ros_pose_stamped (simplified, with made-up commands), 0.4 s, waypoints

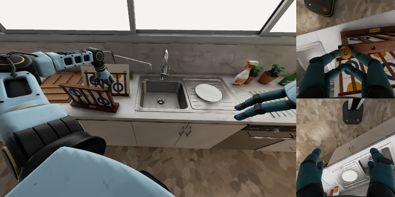R 380 -157 1403, 0 0 -100, 0 100 0, 112, tips 19 -66 131, 19 66 131, -19 66 131, -19 -66 131. L 418 558 1163, 0 0 -100, -27 96 0, 22, tips 19 19 131, 19 -19 132, -19 -5 127, -19 7 127. Base. Head 32 49. Camera 119 43 1630, 56 34 -75, 52 -85 0
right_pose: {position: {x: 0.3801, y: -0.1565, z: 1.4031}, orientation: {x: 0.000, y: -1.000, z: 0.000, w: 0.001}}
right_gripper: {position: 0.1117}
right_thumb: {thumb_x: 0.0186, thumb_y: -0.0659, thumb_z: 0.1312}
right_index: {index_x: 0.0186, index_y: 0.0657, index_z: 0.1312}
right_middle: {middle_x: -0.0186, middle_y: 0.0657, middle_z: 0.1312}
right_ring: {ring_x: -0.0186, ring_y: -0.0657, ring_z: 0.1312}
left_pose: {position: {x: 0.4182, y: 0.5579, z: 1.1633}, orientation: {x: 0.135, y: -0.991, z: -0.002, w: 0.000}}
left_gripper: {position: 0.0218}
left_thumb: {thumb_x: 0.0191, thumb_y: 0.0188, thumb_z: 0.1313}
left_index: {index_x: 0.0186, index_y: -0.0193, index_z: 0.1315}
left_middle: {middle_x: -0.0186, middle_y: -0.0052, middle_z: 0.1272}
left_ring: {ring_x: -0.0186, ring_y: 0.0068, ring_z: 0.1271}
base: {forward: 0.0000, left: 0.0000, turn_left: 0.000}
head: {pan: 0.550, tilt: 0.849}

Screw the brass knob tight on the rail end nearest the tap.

right_pose: {position: {x: 0.3808, y: -0.1571, z: 1.4028}, orientation: {x: 0.000, y: -1.000, z: 0.000, w: 0.000}}
left_pose: {position: {x: 0.4190, y: 0.5490, z: 1.1633}, orientation: {x: -0.094, y: -0.996, z: -0.002, w: 0.000}}
left_gripper: {position: 0.0078}
left_thumb: {thumb_x: 0.0185, thumb_y: 0.0041, thumb_z: 0.1259}
left_index: {index_x: 0.0186, index_y: 0.0017, index_z: 0.1233}
left_middle: {middle_x: -0.0186, middle_y: 0.0018, middle_z: 0.1240}
left_ring: {ring_x: -0.0186, ring_y: -0.0009, ring_z: 0.1233}
base: {forward: -0.0001, left: 0.0004, turn_left: 0.000}
